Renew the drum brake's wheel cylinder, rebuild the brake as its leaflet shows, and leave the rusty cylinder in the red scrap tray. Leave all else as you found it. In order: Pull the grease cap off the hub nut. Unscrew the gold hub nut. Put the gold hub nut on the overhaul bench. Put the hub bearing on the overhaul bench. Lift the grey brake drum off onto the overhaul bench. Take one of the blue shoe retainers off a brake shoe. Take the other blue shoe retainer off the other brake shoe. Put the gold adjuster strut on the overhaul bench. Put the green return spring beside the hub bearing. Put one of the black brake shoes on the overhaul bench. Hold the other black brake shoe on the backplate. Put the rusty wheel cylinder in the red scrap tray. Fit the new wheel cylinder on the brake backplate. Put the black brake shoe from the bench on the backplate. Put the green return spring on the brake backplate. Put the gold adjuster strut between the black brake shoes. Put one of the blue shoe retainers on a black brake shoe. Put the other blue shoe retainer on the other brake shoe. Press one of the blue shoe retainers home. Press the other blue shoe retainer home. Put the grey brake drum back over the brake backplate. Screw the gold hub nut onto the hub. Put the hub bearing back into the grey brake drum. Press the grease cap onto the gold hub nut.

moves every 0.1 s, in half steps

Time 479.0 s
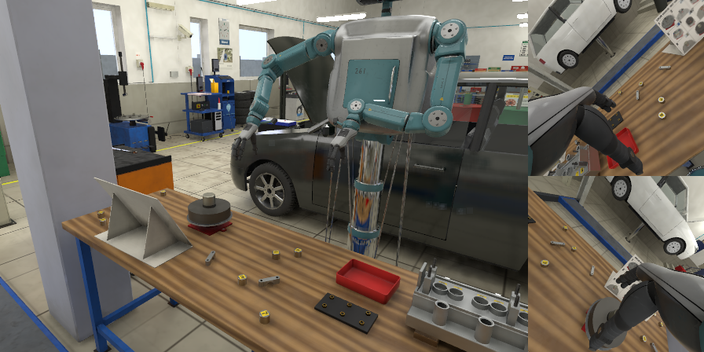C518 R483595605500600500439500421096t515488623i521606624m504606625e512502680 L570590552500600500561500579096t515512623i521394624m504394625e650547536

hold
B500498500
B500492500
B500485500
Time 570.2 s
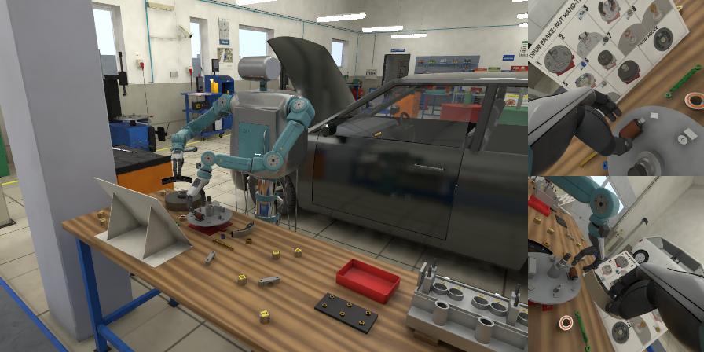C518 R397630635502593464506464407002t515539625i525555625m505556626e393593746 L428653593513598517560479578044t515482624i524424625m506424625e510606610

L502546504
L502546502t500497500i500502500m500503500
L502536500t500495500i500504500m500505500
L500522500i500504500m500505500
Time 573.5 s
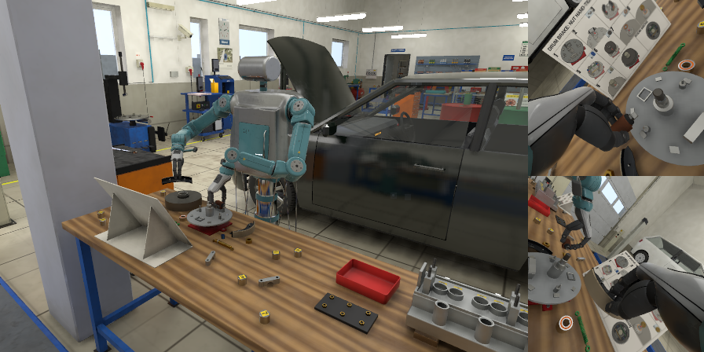C518 R397630635502593464506464407002t515539625i524555626m505555626e393593746 L455646588515598513574480565019t516471624i524436625m506437625e538610601

L607498483502520498500t500483495m500510496
L607502481502520498500
L607508481502520498500
L607512483500520500500
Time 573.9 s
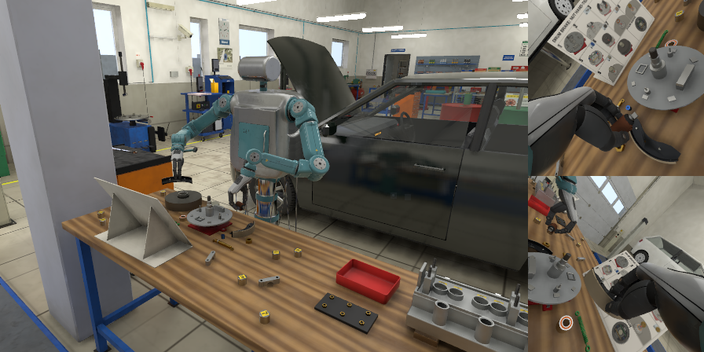C518 R397630635502593464506464407002t515539625i524555626m505555626e393593746 L478646584517598511582479553019t515471624i524436625m506437625e562607598

L605514483500520500500
L603518483500518498500
L603524483502518498500
Rt502519493i497489495m500491495 L599528485502518500500
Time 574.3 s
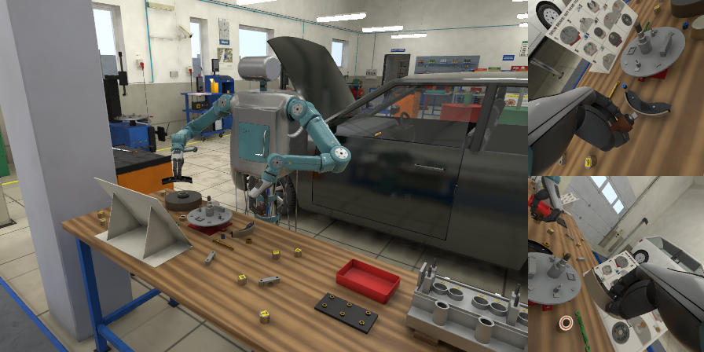C518 R397630635502593464506464407002t515539625i524555626m505555626e393593746 L501651581519598509589479541019t515471624i524436625m506437625e584596599

L589530484500518500500
L571530487500514500500
L550526492500510500500
L530520495500506498500
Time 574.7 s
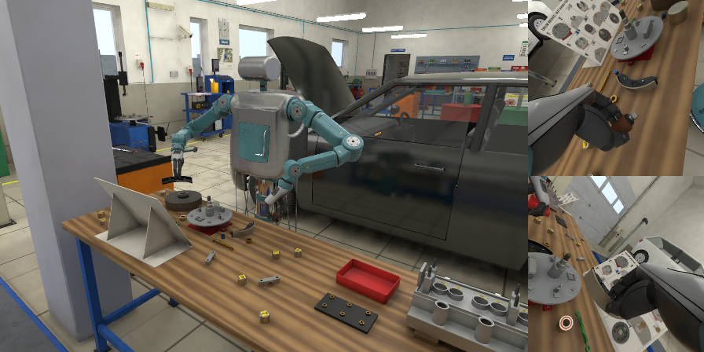C518 R397630635502593464506464407001t515539625i523555625m506555625e393593746 L516657578519598507593480531019t515471624i524436625m506437625e596585601

L518512497500504498500
L508506498
hold
hold
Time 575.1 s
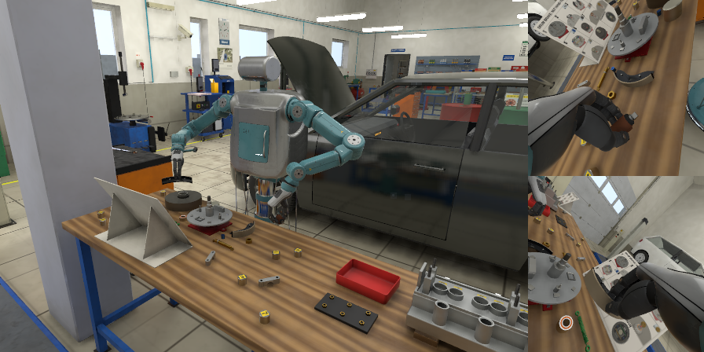C518 R397630635502593464506464407001t515539625i523555625m506555625e393593746 L518659577520598507593479529019t515471624i524436625m506437625e597584601

hold
hold
B500503499
B499514495
B498528490
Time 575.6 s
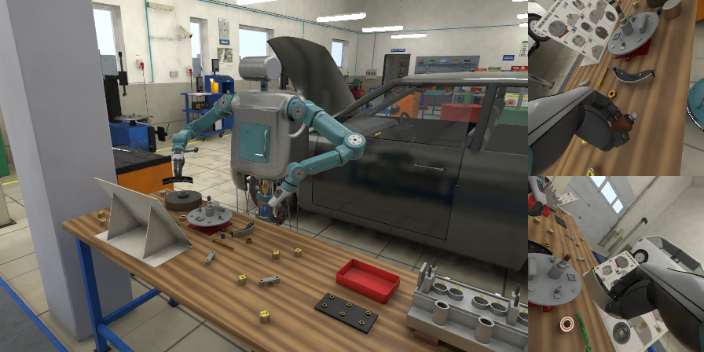C518 R399630634502593464505464407001t515539625i523555625m506555625e395593746 L520658576520598506593479528019t515471624i524436625m506437625e598584599

B498541486
B498551483
B498556481
B498557480
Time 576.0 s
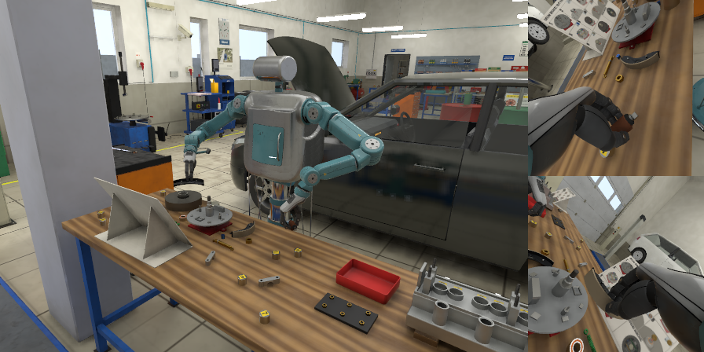C518 R415630626500593464500464407001t515539625i523555625m506555625e416593739 L533659561520598505595479523019t515471624i524436625m506437625e611584582

B498554481
B498548484
B498537487
B498524491
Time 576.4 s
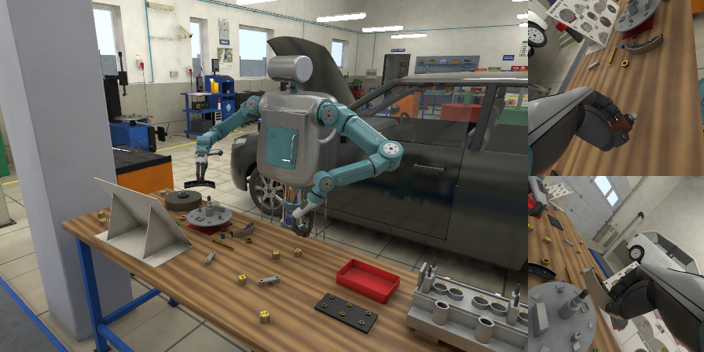C518 R429630618498593464495464407001t515539625i523555625m506555625e436593731 L543659548520598505596479518019t515471624i524436625m506437625e622584564

B499510496
B499507497
L498498502 B497517494
B494533488
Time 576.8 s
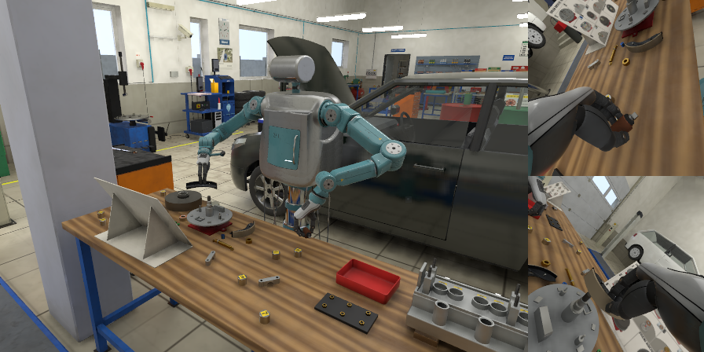C518 R432630618498593464494464407001t515539625i523555625m506555625e442593729 L545658545521598504596478517019t515471624i524436625m506437625e626584559

B492546483
B491554480
B491557479
B491556479
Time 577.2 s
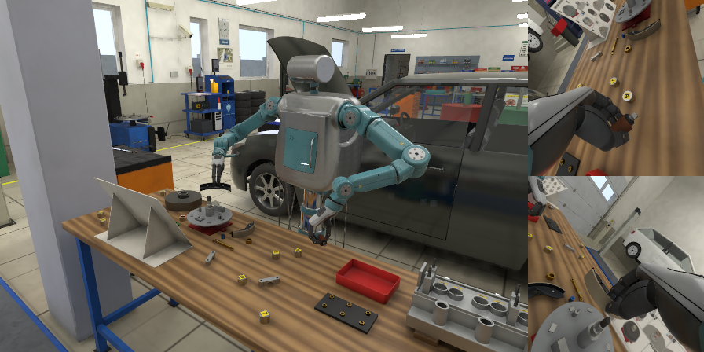C518 R450630610495593464488464408001t515539625i523555625m506555625e464593721 L558659530521598503597479511019t515471624i524436625m506437625e638584541

B492551481
B494542484
B495530489
B497515494
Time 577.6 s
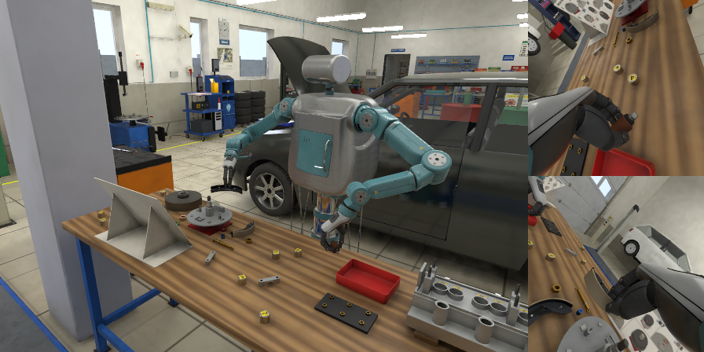C518 R462630604494593465484464408001t515539625i523555625m506555625e483593714 L567659519521598502598479507019t515471624i524436625m506437625e648584525

Li499507498m499511495 B498507497
B497512495
Rt501519493i498490496 B493525490
B489539485
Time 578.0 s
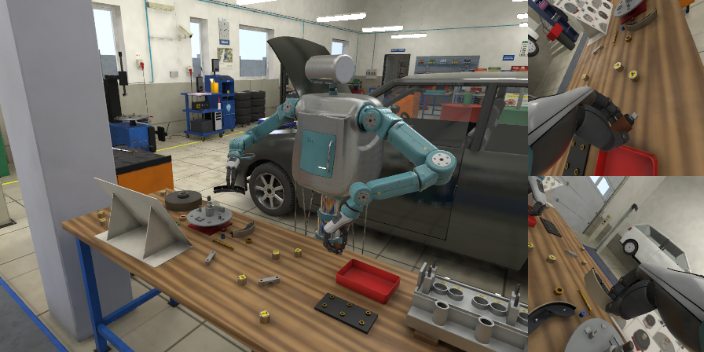C518 R467630602493593464482464409001t514539625i523555625m506555625e490593712 L570659516521598501598479504019t515471624i524436625m506437625e651584519

B486550482
B484555480
B484555479
B485552480
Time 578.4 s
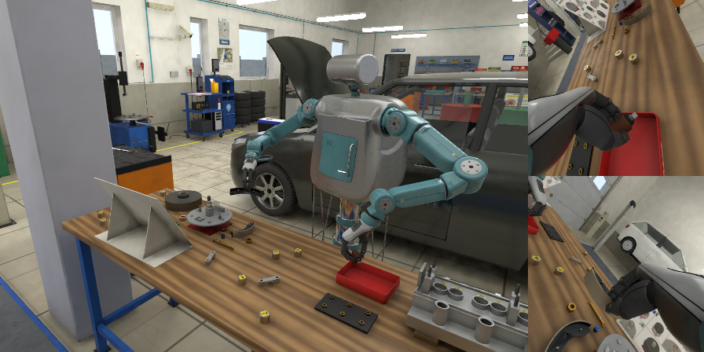C518 R486630594491593465476464410001t514539625i523555625m506555625e515593703 L583659501521598500598479498019t515471624i524436625m506437625e663584501

B488545483
B491534487
B494520492
B498507497
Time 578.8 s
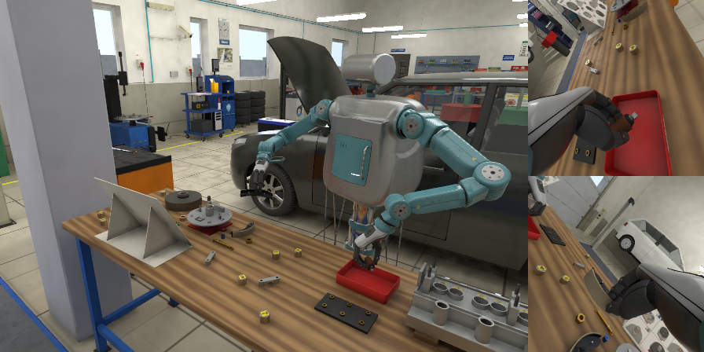C518 R496630589489593466473464411001t514539625i523555625m506555625e531593695 L590659493521598499598479495019t515471624i524436625m506437625e671584488

hold
hold
hold
hold
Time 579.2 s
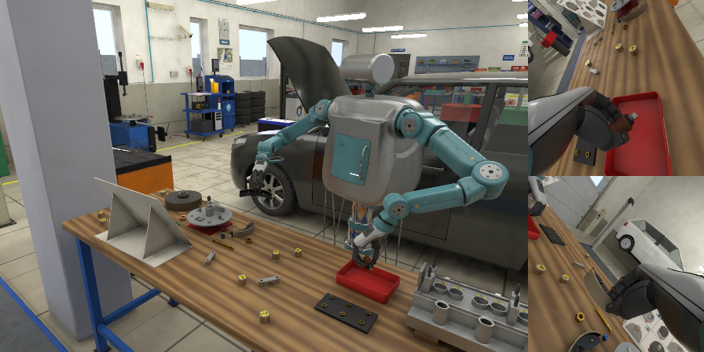C518 R495630590490593465473464411001t514539625i523555625m506555625e531593696 L589659493521598499598479495019t515471624i524436625m506437625e671584488

hold
hold
L502514500
L504532502500502500500
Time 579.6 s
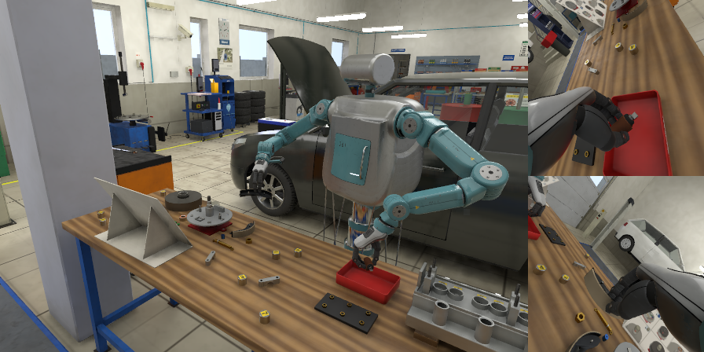C518 R495630590490593465473464411001t514539625i523555625m506555625e531593695 L590661493521598499598479495019t515471624i524436625m506437625e671585488

L504548502
L504558502500502500500
L504552502
L504542502t500487496i499505499m500508497
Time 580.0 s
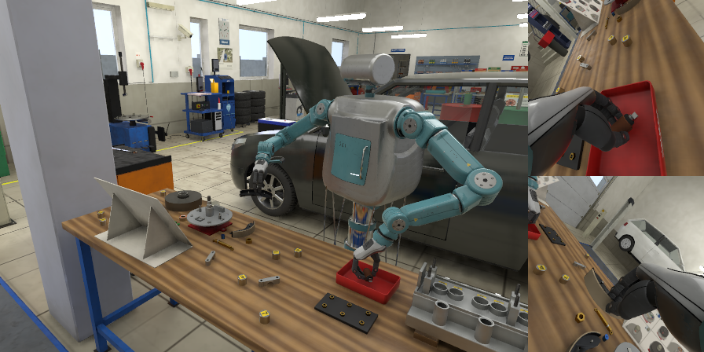C518 R496630590490593466473464411001t514539625i523555625m506555625e531593695 L590672494521598499598479493019t515471624i524436625m506437625e670591491

L502528500t500495499i500502500m500503499
L500516500t500501500i500499500m500499500
L500506500t500501500i500499500m500499500
Lt500502500i500498500m500498500
Lt500502500i500497500m500498500
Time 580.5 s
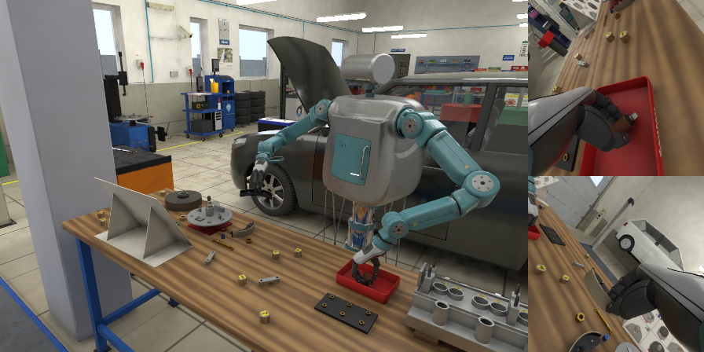C518 R496630590490593465473464411001t514539625i523555625m506555625e531593695 L590675494521598499598479493023t515473624i524435625m506435625e669593492

L500500500t500505500i500494500m500493500
Lt500506500i500494500m500492500
Li500495500
hold
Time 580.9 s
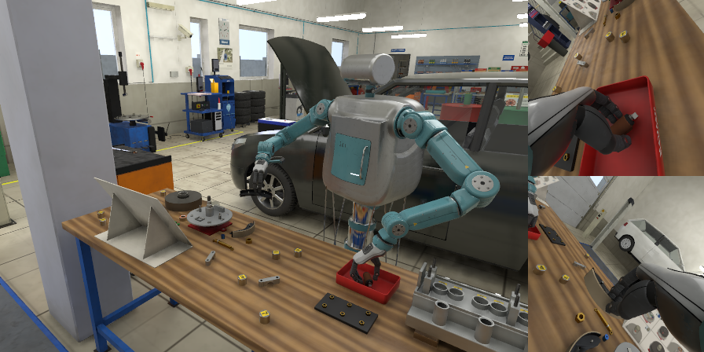C518 R496630590490593465473464411001t514539625i523555625m506555625e531593695 L590675494521598499598479493036t515479624i524429625m506428625e669593492

hold
L500484500i500499500
L500460500
L502436496500498500500
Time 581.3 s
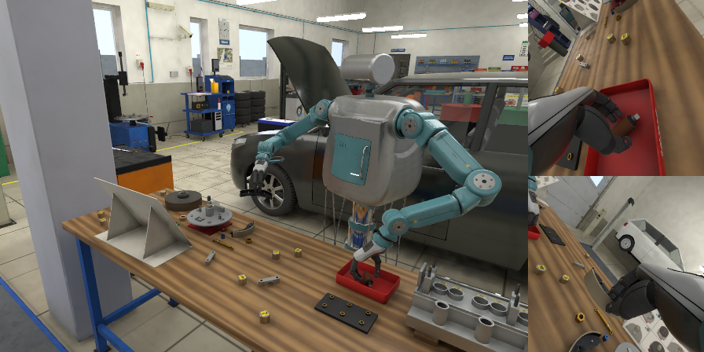C518 R496630590490593465473464411001t514539625i523555625m506555625e531593695 L590671494521598499598479493038t515480624i524427625m506427625e670591491

L506418492500494500500t500501500i500498500m500499500
L511404482502490500500t500503500i500497500m500497500
L515400473502488500500
L520402463500486500500
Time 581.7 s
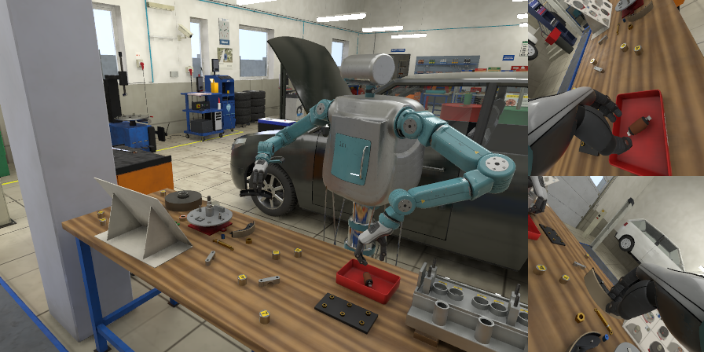C518 R496630590490593465473464411001t514539625i523555625m506555625e531593695 L593652490521598501598479500042t515482624i524425625m506424625e674575485

L526406455500484500500
L533412443500484500500
L537422438500486500500
L541432428500486498500
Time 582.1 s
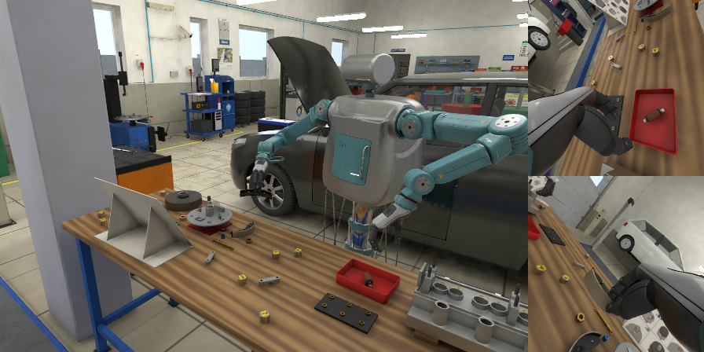C518 R496630590490593465473464411001t514539625i523555625m506555625e531593695 L599633479520598502597480511044t515483624i524424625m506424625e674543482

L544440420500484500500
L548452412500484500500
L552464408500484500500
L554478408500484500500
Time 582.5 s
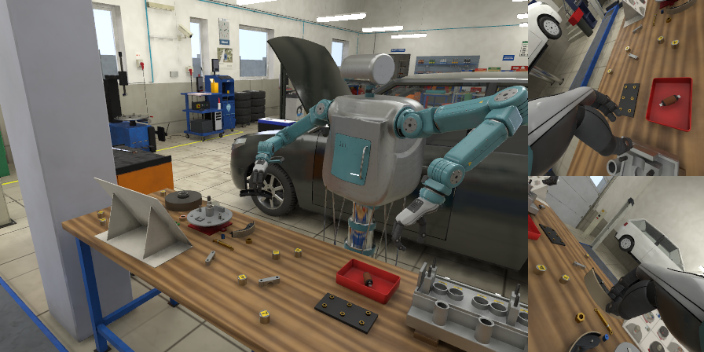C518 R496630590490593465473464411001t514539625i523555625m506555625e531593695 L609622461520598505595480522044t515483624i524424625m506424625e676529487

L554492406500484498500
L552508410500484498500
L550524416500486500500
L539532434500488500500
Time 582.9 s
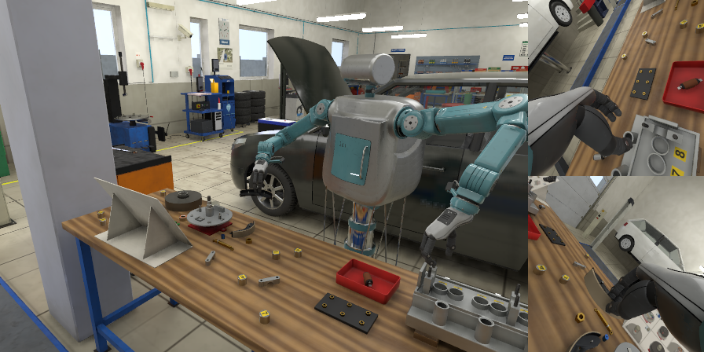C518 R496630590490593465473464411001t514539625i523555625m506555625e531593695 L620623442519598507592480533044t515483624i524424625m506424625e679536486

L528534453498492498500
L517528473498494498500
L509520484
L504512492
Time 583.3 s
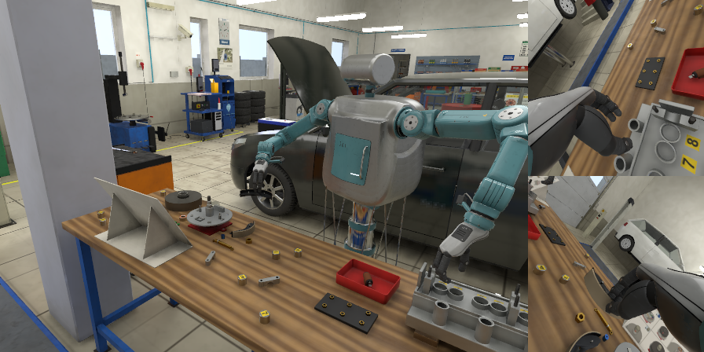C518 R496630590490593465473464411001t514539625i523555625m506555625e531593695 L624629434519598508590479537044t515483624i524424625m506424625e678542484

L502506498500498500500
hold
hold
hold
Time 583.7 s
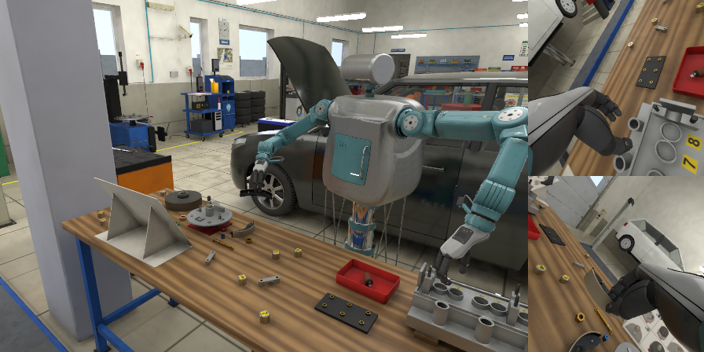C518 R496630590490593465473464411001t514539625i523555625m506555625e531593695 L624630434519598508590479538044t515483624i524424625m506424625e678543484

B499501499
B496510493
B491524483
L504502496 B486538473
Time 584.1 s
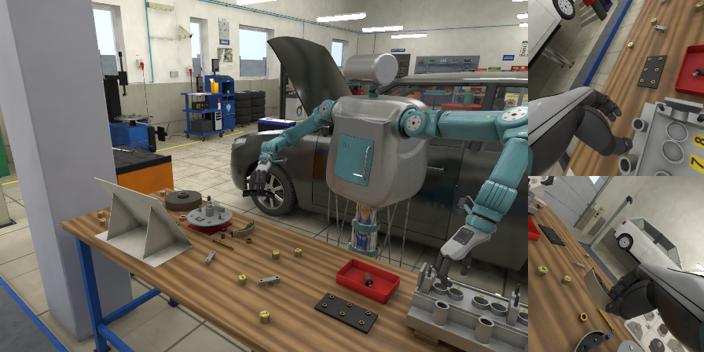C518 R500630590489593466470464412001t514539625i523555625m506555625e537593694 L624629430520598507591479535044t515483624i524424625m506424625e679543480

B482546467
B481549466
B483545469
B487535474
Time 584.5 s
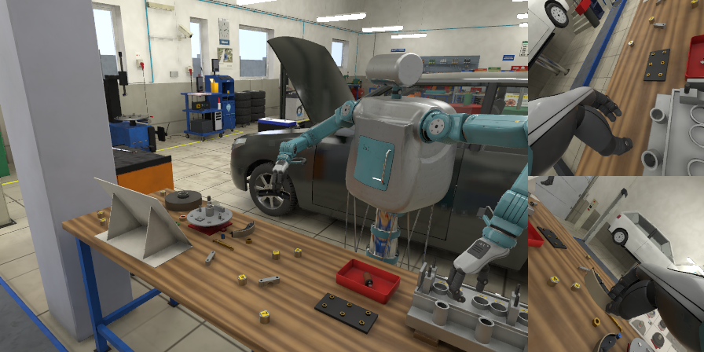C518 R518630587485593467461464415001t514539625i523555625m506555625e564593688 L624630416520598506594479525044t515483624i524424625m506424625e684543460

B491522483
B496510493
B495509493
B488519485
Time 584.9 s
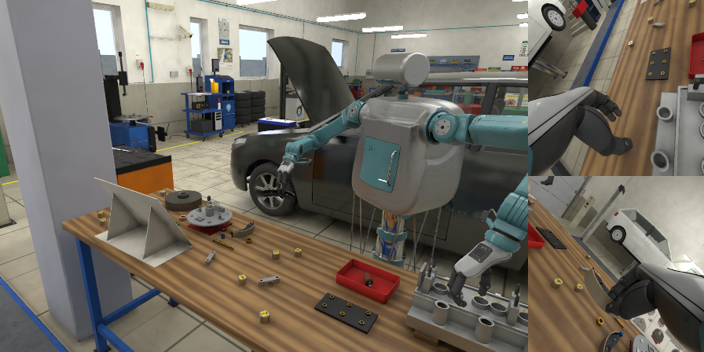C518 R522631588484593468458464417001t514539625i523555625m506555625e574593686 L622629413521598505595479522044t515483624i524424625m506424625e685543453

B481533475
B476543468
B474547466
B475543468
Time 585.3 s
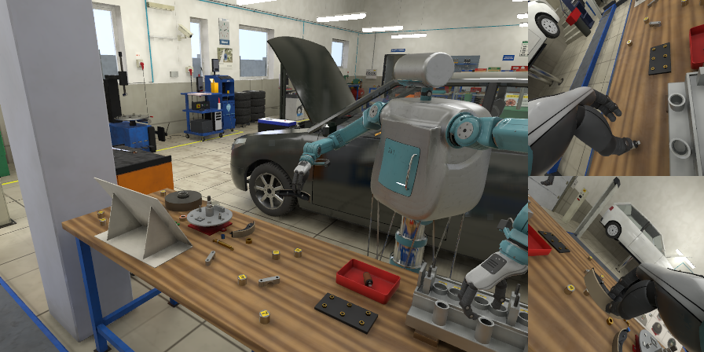C518 R541630585481593470450464421001t514539625i523555625m506555625e599593679 L624630401521598503597479513044t515483624i524424625m506424625e688543437

B480535473
B487523482
B495510492
B494507494
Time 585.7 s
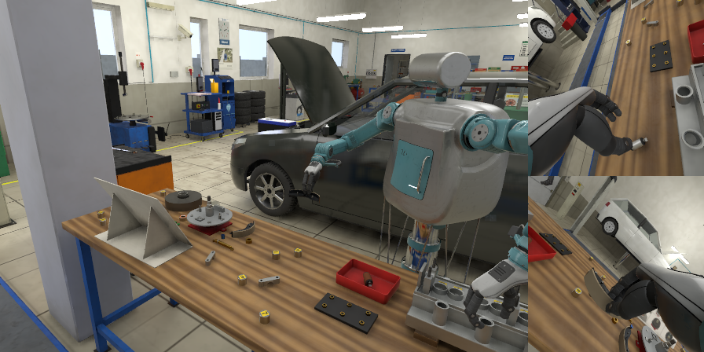C518 R549630584479593471447464424001t514539625i523555625m506555625e615593673 L623630396521598502597479508044t515483624i524424625m506424625e690543427

B486516486
B477529475
B470538467
B467541465
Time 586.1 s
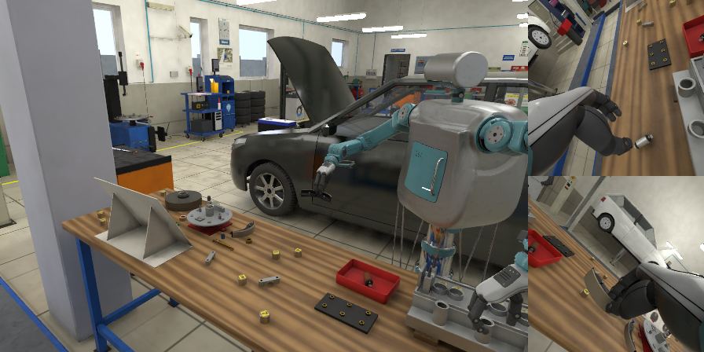C518 R565630583477593472441464428001t514539625i523555625m506555625e635593668 L623630389521598500598479500044t515483624i524424625m506424625e692543417

B468539467
B474532472
B482522481
Rt502520492i499491496m500492496 B493509492
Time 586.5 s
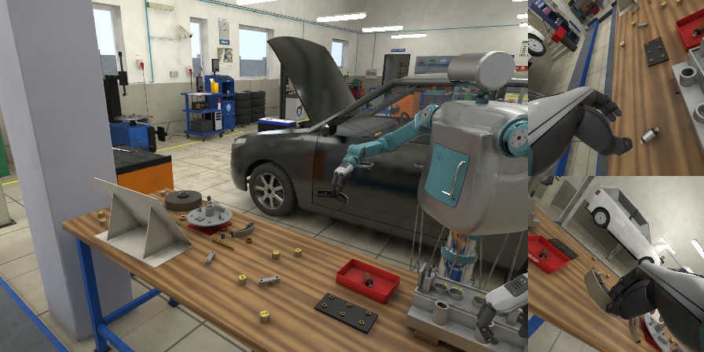C518 R580630580475593474435464433001t514539625i523555625m506555625e659593659 L624630383521598499598479492044t515483624i524424625m506424625e694543404

hold
hold
hold
hold
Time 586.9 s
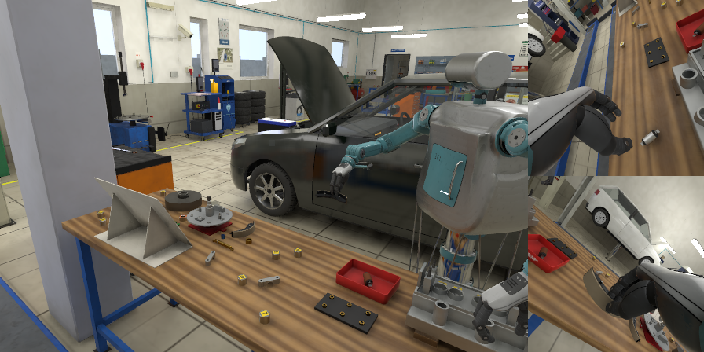C518 R579630581475593474435464433001t514539625i524555625m507556625e659593659 L623630384521598499597479493044t515483624i524424625m506424625e693543404

hold
hold
hold
hold
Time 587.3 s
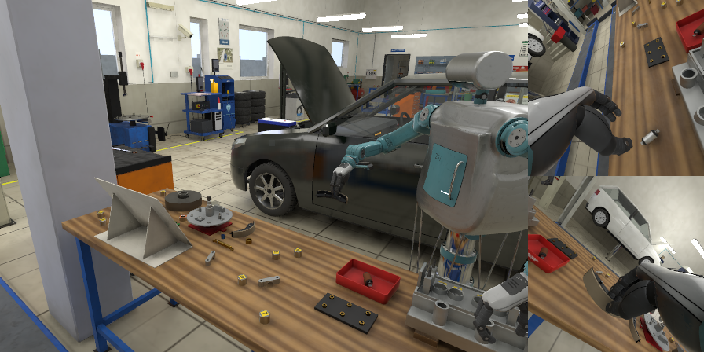C518 R579630581475593474435464433001t514539625i524555625m507556625e659593659 L623630384521598499597479493044t515483624i524424625m506424625e694543404

hold
hold
L502522500
L506548498
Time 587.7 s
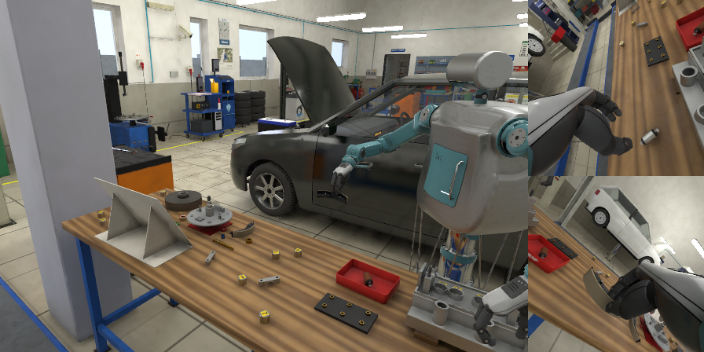C518 R579630581475593474435464433001t514539625i524555625m507556625e659593659 L623633384521598499597479493044t515483624i524424625m506424625e693544404

L508574496
L508590496
L508598498
Rt503519493m499491496 L510598498
